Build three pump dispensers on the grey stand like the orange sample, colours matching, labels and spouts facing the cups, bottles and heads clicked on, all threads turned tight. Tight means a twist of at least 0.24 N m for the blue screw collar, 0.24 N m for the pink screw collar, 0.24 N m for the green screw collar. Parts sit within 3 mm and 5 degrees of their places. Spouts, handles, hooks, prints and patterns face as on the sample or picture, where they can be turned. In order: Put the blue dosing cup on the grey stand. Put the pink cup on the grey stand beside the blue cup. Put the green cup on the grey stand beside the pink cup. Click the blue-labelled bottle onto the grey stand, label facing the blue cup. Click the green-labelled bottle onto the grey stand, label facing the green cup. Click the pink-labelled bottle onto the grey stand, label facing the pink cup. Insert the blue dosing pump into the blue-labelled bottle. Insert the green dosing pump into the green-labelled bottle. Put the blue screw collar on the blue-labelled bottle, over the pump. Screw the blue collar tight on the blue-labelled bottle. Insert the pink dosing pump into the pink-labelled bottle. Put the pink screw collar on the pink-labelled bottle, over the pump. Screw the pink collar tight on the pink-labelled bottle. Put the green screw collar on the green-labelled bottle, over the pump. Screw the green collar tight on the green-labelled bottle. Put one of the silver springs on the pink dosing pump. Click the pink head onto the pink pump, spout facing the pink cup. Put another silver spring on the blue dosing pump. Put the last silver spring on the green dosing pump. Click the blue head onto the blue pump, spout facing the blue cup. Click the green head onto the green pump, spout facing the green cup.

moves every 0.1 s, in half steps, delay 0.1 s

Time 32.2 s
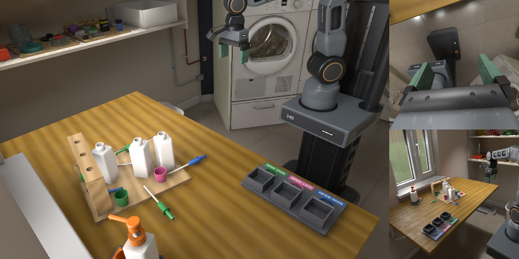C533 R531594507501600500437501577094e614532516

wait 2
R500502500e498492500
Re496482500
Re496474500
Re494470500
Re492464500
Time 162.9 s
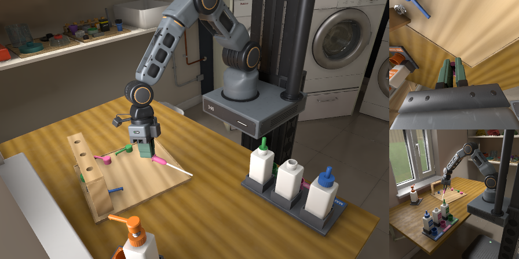C533 R457635417500597476521523595010e502531474

R599440447492480542500
R595442455494482540500
R590446461496484538500
R590448467498484538500
R596446469498484540500
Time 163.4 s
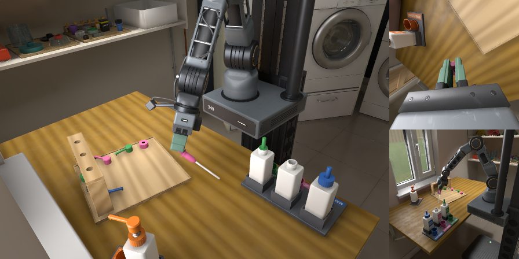C533 R482620405469590468494532595010e524520479

R602444473500484542500
R607440476500486544500
R609440480500486544500
R613440484502486542500
R613442488504488542500
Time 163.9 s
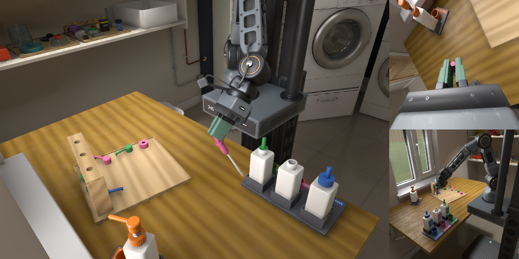C533 R509605398443572461470525592010e538517484

R615442490506490542500
R615442490506490542500
R615442490506492538500
R609446488504494530500
R601450483505496522500
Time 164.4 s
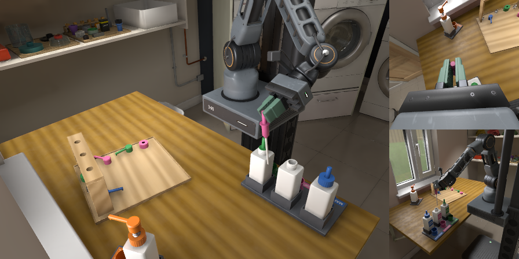C533 R539590396424549457455507589010e550518482

R579468484503498514500
R551496489
R524512493
R508510496
hold
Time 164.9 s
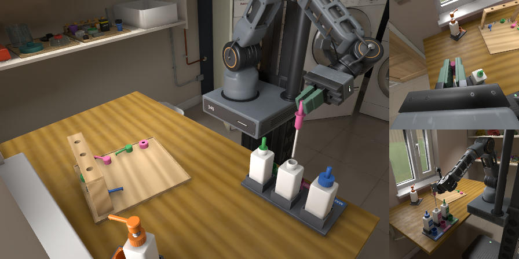C533 R557584393420541457453500588010e558522477

hold
hold
hold
R500518500
R500540500500500502500
R500564500
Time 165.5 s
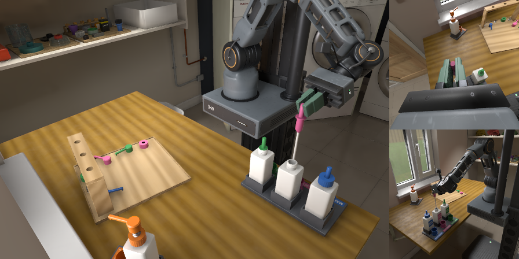C533 R557587393420541457453500588010e559523477

R500578500
R500586500
R500586500
R500576500
R500564500
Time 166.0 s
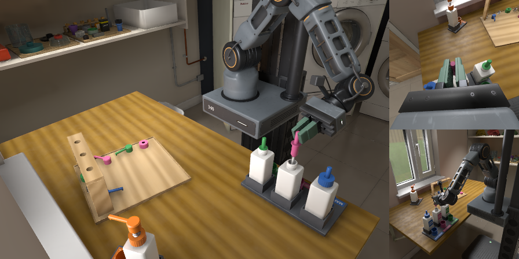C533 R557607393419540457453500588010e564529468

R500550500
R500540500
R500534500
R500530500
R500518500
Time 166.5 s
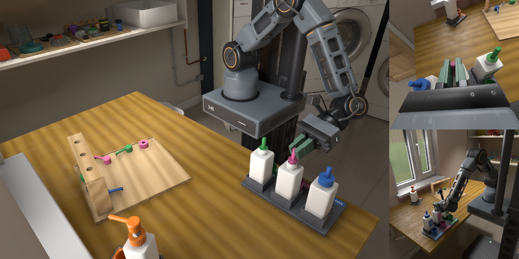C533 R557619393419540457453500588010e568536462

hold
hold
R500500500500500500511
hold
hold
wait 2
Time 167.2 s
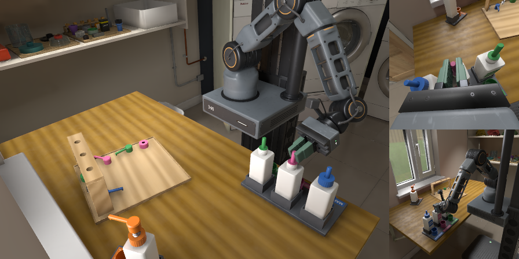C533 R557620393419540457453500588016e568537461

hold
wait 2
R500478502
R498454502
R492432506
R481424511502500500500
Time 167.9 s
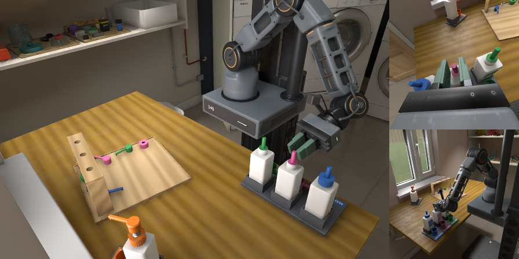C533 R557616393419540456452500588021e567534464

R459438524508498498500
R436464541514494497500
R413496553525490491500
R401518561535486490500
R394536564541482488500
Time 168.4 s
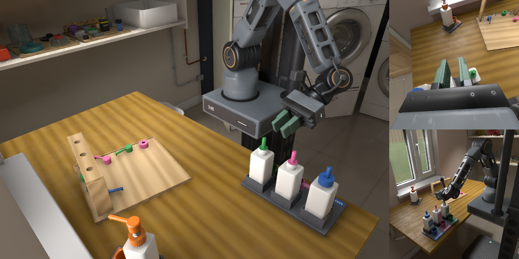C533 R544604401422547458449492585021e556522476

R396546567543480486500
R400552567541478484500
R400552565539476484500
R400552565539474484500
R400552565539474484500
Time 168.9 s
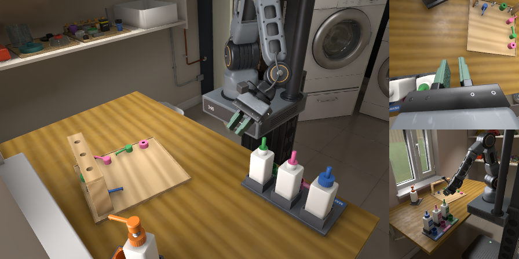C533 R517616417437570465432472567021e541516487

R402550563537472484500
R404550563533470482531
R411546559529472482500
R417542556527472483500
R425538548523474485500
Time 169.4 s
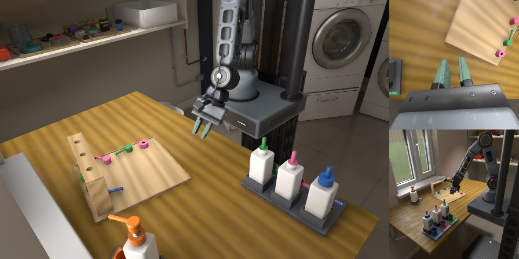C533 R492629433457587477413467537021e530515489

R436532541519478487500
R444526535517480489500
R448524533515480489500
R446528537515480489500
R442528539515478487500
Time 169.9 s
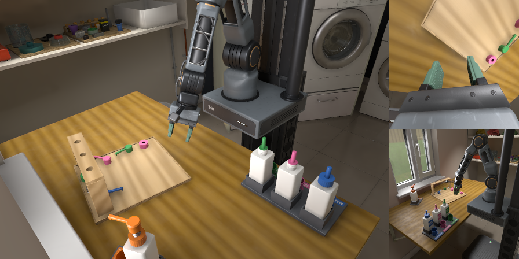C533 R476638444473595485404475514052e518519486

R440528539515476485500
R432532544517474483500
R419542554517470481500
R407546561515470479500
R404546563513474483500
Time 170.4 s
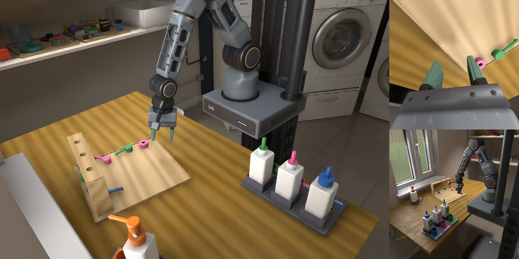C533 R459647455490599494401490490052e501526485

R417540554509482488500
R438530541504490494500
R461518524
hold
hold
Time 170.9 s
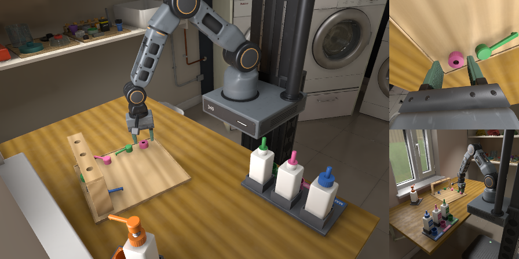C533 R440655467501600499403501477052e485537487

R500498500
hold
R500508500
R500520498
R500528498500498500497
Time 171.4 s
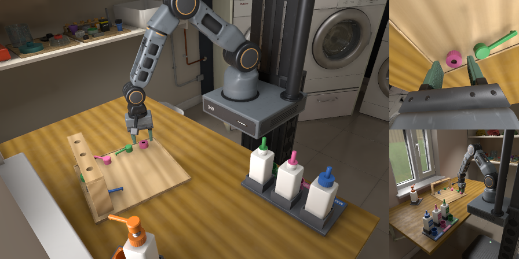C533 R440656467501600500403501477052e485538487

R500528500500498500496
R500522500
R500510500
R500502500500500500497
hold
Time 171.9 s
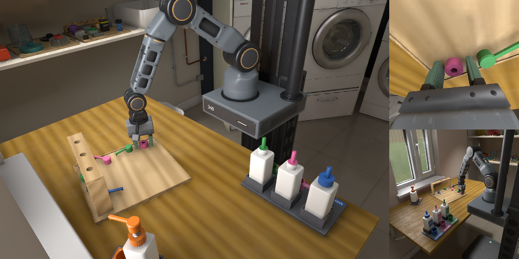C533 R440662467501600500403501476048e482542486

R500500500500500500497
R500500500
R500500500500500500497
hold
R500500500500500500497
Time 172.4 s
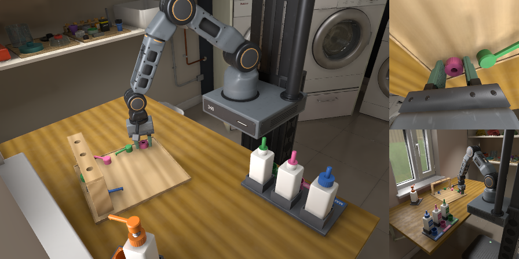C533 R440662467501600500403501476039e482542486

hold
R500500500500500500497
hold
hold
R500500500500500500496
R500500500500500500509
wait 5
R504482498
R510464493
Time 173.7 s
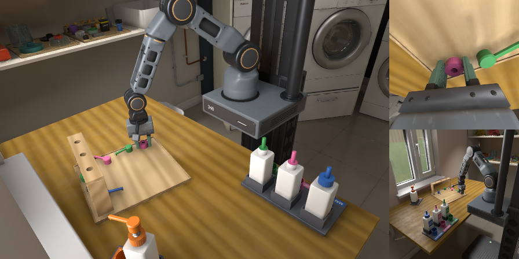C533 R440662467501600500403501476035e482542486

R533452474500490500500
R557452451500478500500
R576454428502460500500
R585458412500446500500
R587462407500434498500
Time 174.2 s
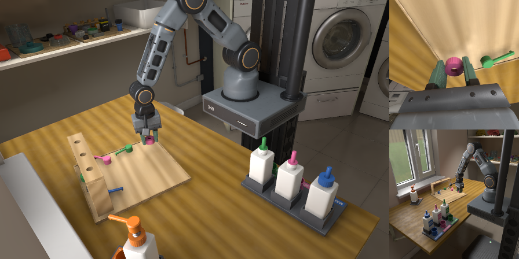C533 R451651458500600500408500461035e493533483

R585462406500426498500
R587462409500424498500
R591460411500424498500
R595460413498422498500
R597460417498420498500
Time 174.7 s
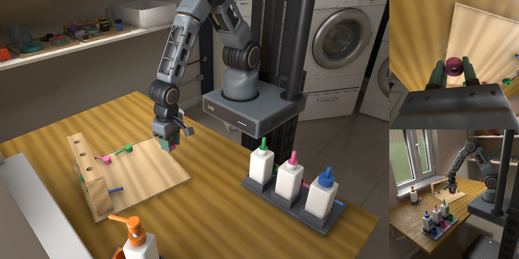C533 R473641435500600501449501414035e509527476

R600460423500422500500
R604458429500422500500
R610458436500420498500
R613458440500420498500
R615458444500420498500
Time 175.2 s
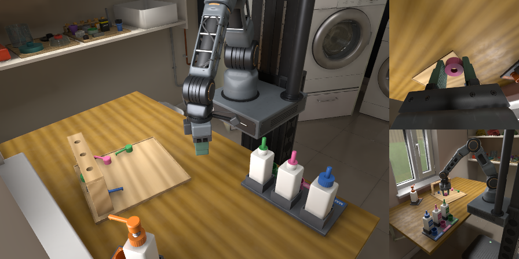C533 R500630416500600501517501401035e523523473

R617460450500422498500
R619460456498422498500
R620460460498422498500
R622460463500426498500
R620460460500432498500
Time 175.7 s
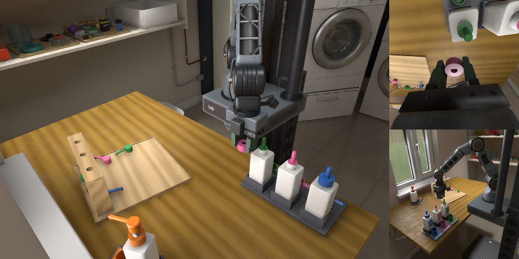C533 R530620404500600501577501436035e535522473

R610464458500448498500
R594470459500466498500
R566492467500482498500
R537512480
R515514491
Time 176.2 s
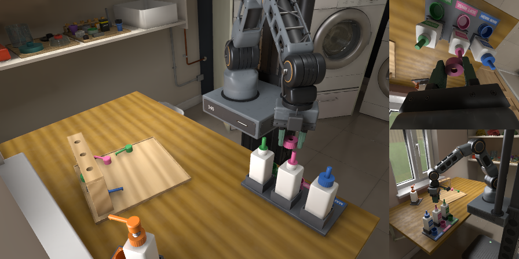C533 R556612395500600501596500472035e545524469

hold
hold
hold
R498514500
R500528500
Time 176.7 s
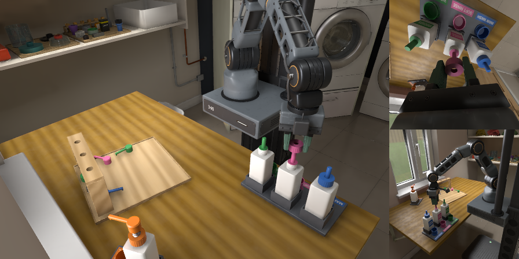C533 R558614393501600501596499472035e545525467

R500538498
R500536498
R500536500
R500534502
R500528502
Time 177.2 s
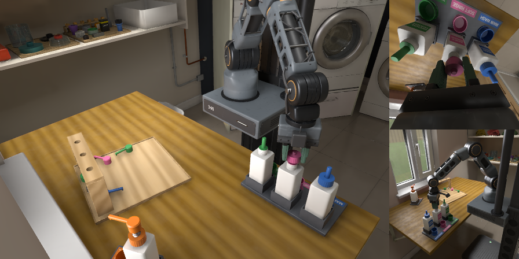C533 R558623393501600501596500472035e546528463

R500520502
R500510500
R500504500
hold
hold
R500500500500548500500
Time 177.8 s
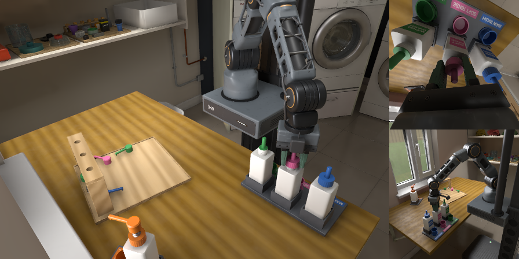C533 R558627393501600501596500472035e546529462

R500500500500596502500
R500502500500618502500
R500502500500618500500
R500502500500620500500
R500502500500620500500
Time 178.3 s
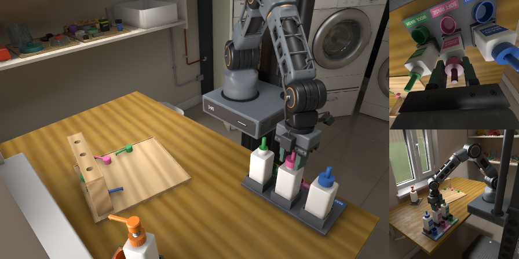C533 R558627393501600501551500414035e546529462

R498502500500622500500
R498502500500622500500
R498502500500620500500
R498502500500620500500
R498502500502620500500
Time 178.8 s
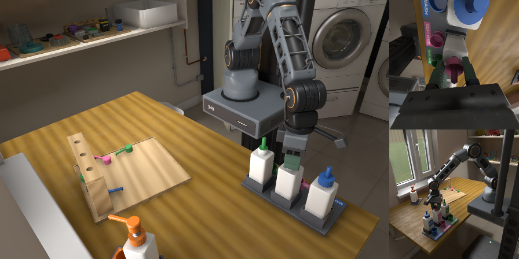C533 R558627393501600501449501414035e546529462

R500502500502622500500
R500502500500620500500
R500502500500620500500
R500502500500622500500
R500502500500622500500
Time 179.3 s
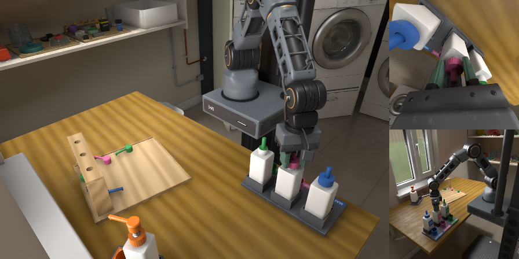C533 R558627393500600501400500504035e546530461

R500502500500620500500
R500502500500620500500
R500502500500620500500
R500502500500622500500
R500502500500622500500
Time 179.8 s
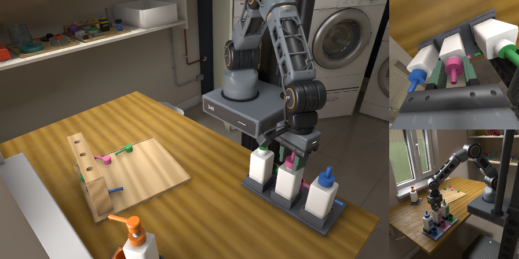C533 R558627393500600501456499590035e546530461

R500502500500620500500
R500502500500620500500
R500502500500620500500
R500502500500622500500
R500502500500614500500
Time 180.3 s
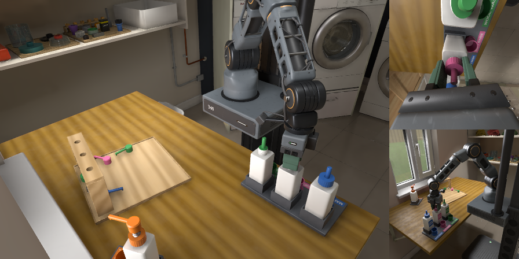C533 R558627393500600501559499581035e546530461

R500500500500572500500
R500500498500528500500
hold
hold
R500500500500500500510
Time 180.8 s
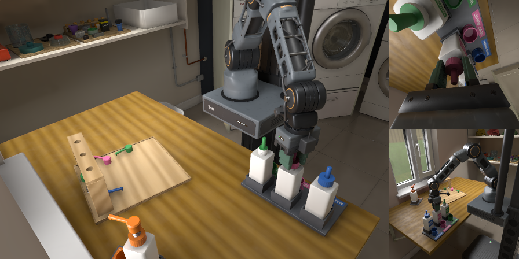C533 R558627393500600501592499539035e546530461

R500500500500500500505
hold
hold
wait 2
R500500500500492500500
R500500500500452500500
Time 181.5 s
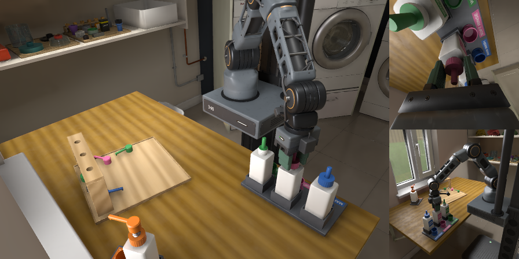C533 R558627393500600501592499539040e546530461

R500498500500408500500
R500498500500384500500
R500498500500380500500
R500500500500378500500
R500500500500378500500
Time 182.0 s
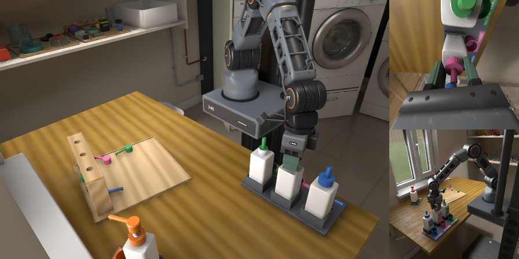C533 R558627393500600501540499592040e546530461

R500500500500378500500
R500500500500378500500
R500500500500378500500
R500500500500380500500
R498500500500380500500
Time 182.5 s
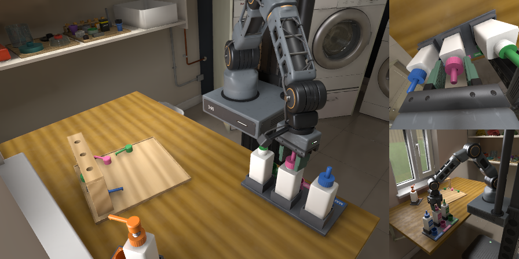C533 R558627393500600501437500578040e546530462

R498500500500378500500
R500500500500378500500
R500500500500378500500
R500500500500380500500
R500500500500380500500
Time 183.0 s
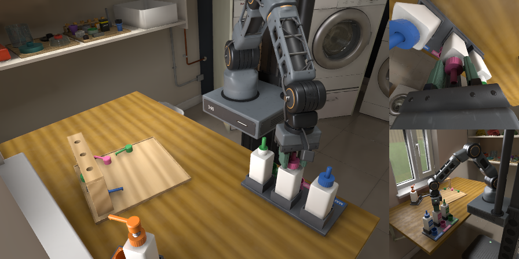C533 R558627393501600501402501481040e546530461

R500500500500378500500
R500500500500386500497
R500500500500426500500
R500498500500470500496
hold
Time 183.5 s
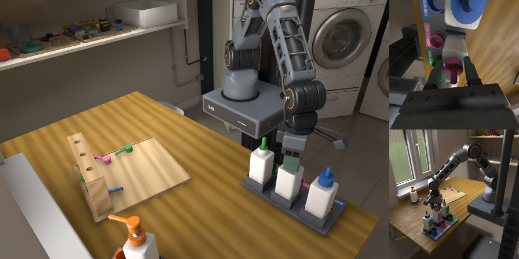C533 R558627393501600501459501409040e546530461

R500500500500502500497
hold
hold
hold
R498502500500548500500
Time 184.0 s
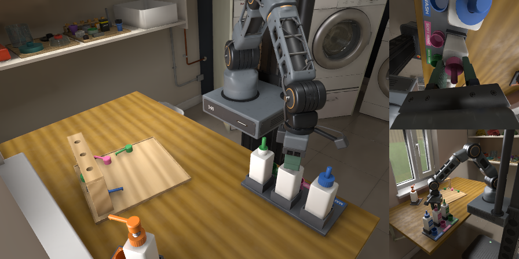C533 R558627393501600501460501408035e546530461

R498502500500596500500
R498502500500620500500
R500502500500622500500
R500502500502622500500
R500502500502620500500
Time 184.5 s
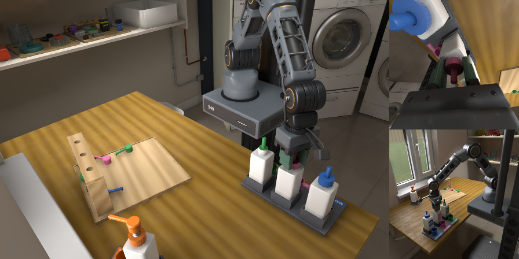C533 R558627393501600501404501471035e546530461

R500502500500622500500
R500502500500622500500
R500502500500622500500
R500502500500622500500
R500502500500622500500
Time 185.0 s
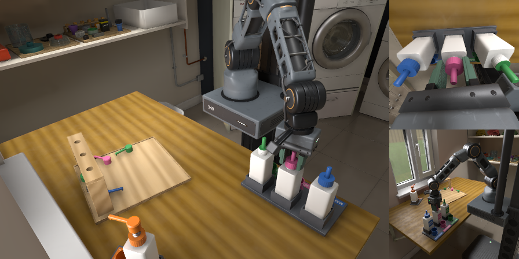C533 R558627393501600501429500571035e546530461

R500502500500622500500
R500502500500620500500
R500502500500620500500
R500502500500622500500
R500502500500622500500
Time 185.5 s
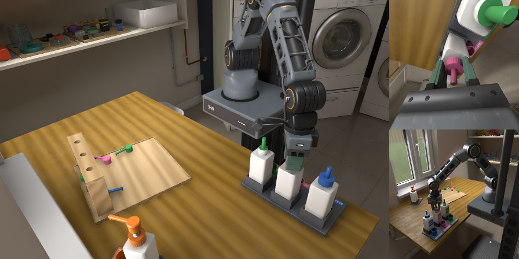C533 R558627393500600501529499596035e546530461

R500502500500622500500
R500502500500614500500
R500502500500574500500
hold
hold
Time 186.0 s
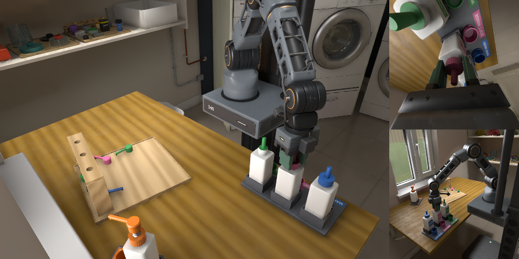C533 R558628393500600501592500539035e546530461

hold
R500502500500500500505
hold
hold
hold
hold
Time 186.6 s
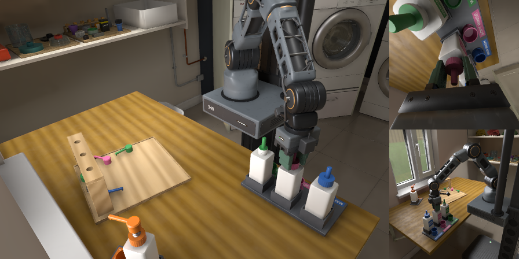C533 R558628393500600501592500538040e546530461

hold
R500498500500472500500
R500498500500428500500
R500498498500392500500
R500498500500380500500
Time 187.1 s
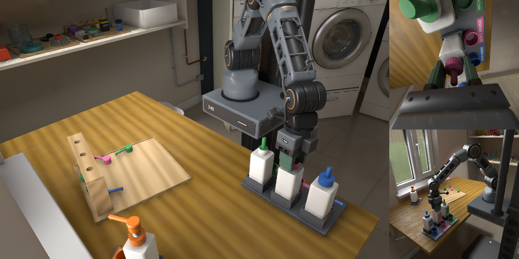C533 R558628393500600501575499566040e546530461

R500500500500380500500
R500500500500380500500
R500500500500378500500
R500500500500378500500
R500500500500378500500
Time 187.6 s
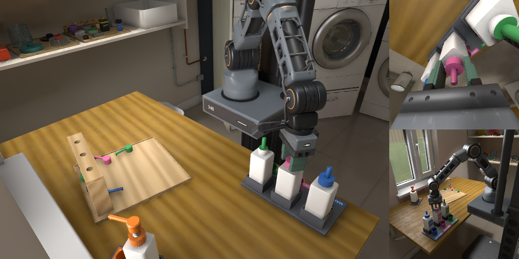C533 R558628393500600501477500597040e546530461

R500500500500378500500
R498500500500380500500
R498500500500380500500
R500500500500380500500
R500500500500378500500
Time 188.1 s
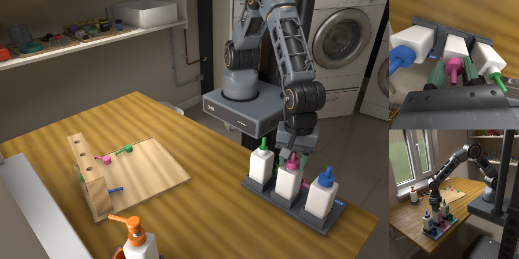C533 R558628393501600500403500525040e546530461

R500500500500378500500
R500500500500378500500
R500500500500380500500
R500500500500380500500
R500500500500404500497
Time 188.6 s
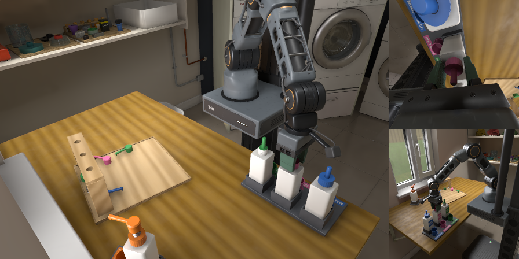C533 R558628393501600501432501427040e546530461

R500500502500450500500
R500500502500486500496
hold
hold
R500498500500500500497
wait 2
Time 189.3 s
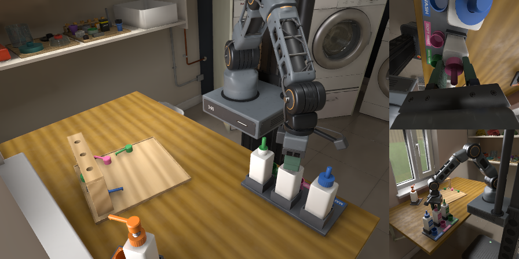C533 R558628393501600501460501408035e546530461

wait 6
R500498500500544500493
R500500500500588500500
R500500500500610502493
R500500500500610502500
R500500500500610500500
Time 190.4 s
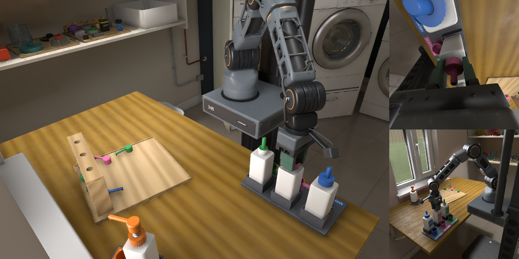C533 R558628393501600501415501447035e546530461

R500500500500610500500
R500500500500612500500
R500500502500612500500
R500500502502610500500
R500500502502610500500
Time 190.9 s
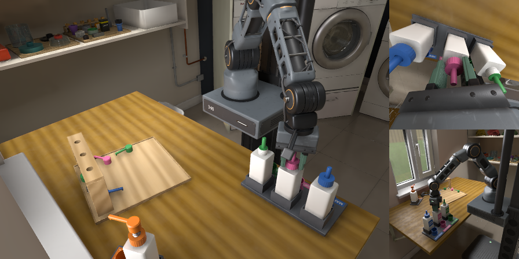C533 R558628393501600500409500541035e546530461

R500500502502612500500
R500500502502606500500
R500500502502580500500
R500500502502552500500
R500500502502536500500
